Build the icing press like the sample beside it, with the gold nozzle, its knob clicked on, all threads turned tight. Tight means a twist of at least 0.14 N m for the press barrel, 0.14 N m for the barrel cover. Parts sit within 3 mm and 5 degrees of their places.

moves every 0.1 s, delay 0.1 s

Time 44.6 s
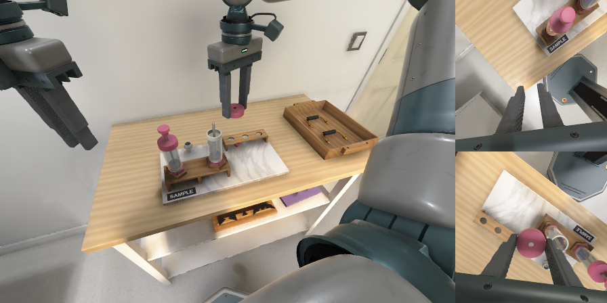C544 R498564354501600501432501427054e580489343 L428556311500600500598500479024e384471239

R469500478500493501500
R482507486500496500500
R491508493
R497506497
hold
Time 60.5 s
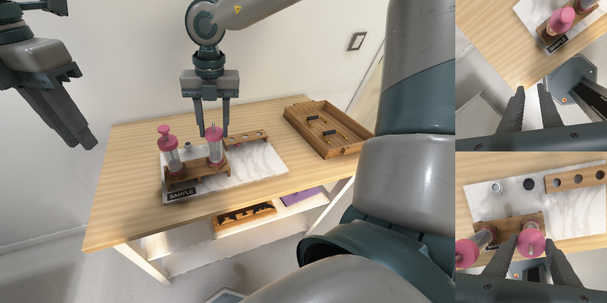C544 R487580347500600500598500479054e566480340 L428556311500600500598500479024e384471239

R500499499500548500500
R500498499500526500508
R500499499500510501505
hold
hold
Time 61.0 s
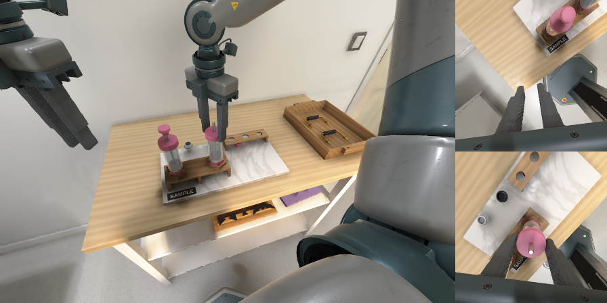C544 R488580347500600500574500433054e565477337 L428556311500600500598500479024e384471239

hold
hold
hold
R500499499500501500517
hold
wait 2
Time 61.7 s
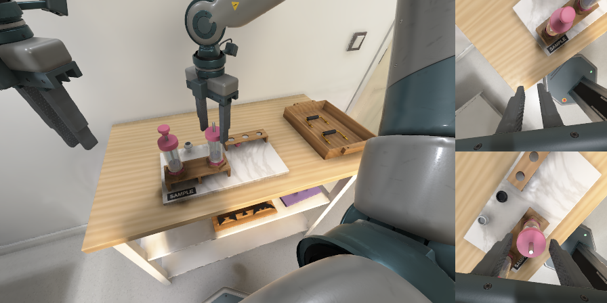C544 R488580347500600500574500432070e565477337 L428556311500600500598500479024e384471239

R500496499
R500492498e502504503
R500484498e507508506
R500474498e512513509
R500466499e515516511
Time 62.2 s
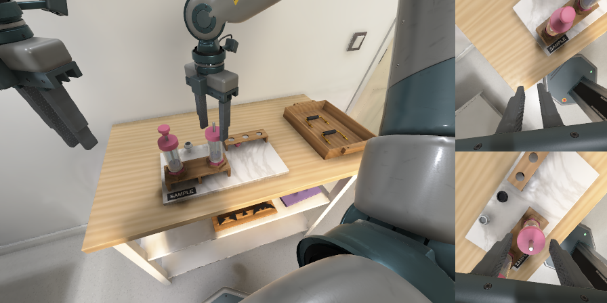C544 R487575347500600500574500432070e567478338 L428556311500600500598500479024e384471239

R501462499e513515510
R501466499e508509505
R500474499e503502500
R500484498e499499499
R499491498
